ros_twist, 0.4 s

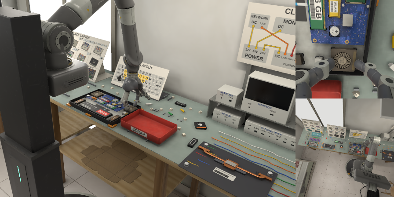R 505 -36 41, 0 0 -100, 100 -4 0, 41, tips 0 -33 175, 30 125 157, 0 31 178, -30 124 158. Base. Camera -566 -876 768, 74 50 -45, 59 -81 6

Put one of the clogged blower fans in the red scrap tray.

twist: {linear: {x: -0.001, y: 0.000, z: -0.003}, angular: {x: 0.00, y: 0.00, z: 0.00}}
gripper: {position: 0.033}
thumb: {thumb_x: 0.000, thumb_y: 0.010, thumb_z: 0.000}
index: {index_x: 0.000, index_y: 0.000, index_z: 0.000}
middle: {middle_x: 0.000, middle_y: -0.009, middle_z: 0.000}
ring: {ring_x: 0.000, ring_y: 0.000, ring_z: 0.000}
cmd_vel: {linear: {x: 0.000, y: 0.000}, angular: {z: 0.000}}
